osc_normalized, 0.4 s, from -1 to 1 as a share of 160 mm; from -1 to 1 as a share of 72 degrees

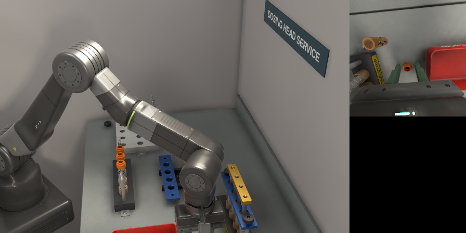R 261 -587 15, 0 0 -100, -83 56 0, 39. Camera -255 -1082 809, 58 64 -51, 73 -68 -2

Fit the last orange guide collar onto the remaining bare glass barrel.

[0.000, 0.000, -0.003, 0.000, 0.000, 0.000, 0.95]
